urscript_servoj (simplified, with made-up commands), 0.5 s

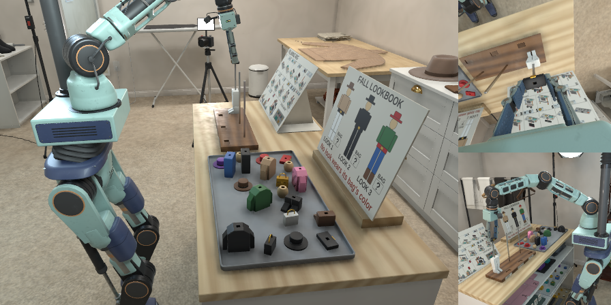R joints -27 55 48 57 -47 77 -112, 506 471 276, 17 0 -99, 1 100 0, 52. Torso joints 418. Base. Camera 319 -1039 586, 9 89 -45, 99 -11 -2
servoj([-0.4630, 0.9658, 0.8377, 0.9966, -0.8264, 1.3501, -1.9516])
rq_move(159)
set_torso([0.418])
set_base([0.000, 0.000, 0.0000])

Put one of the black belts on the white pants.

servoj([-0.4613, 0.9709, 0.8340, 1.0073, -0.8286, 1.3360, -1.9457])
rq_move(173)
set_base([0.000, 0.000, 0.0003])
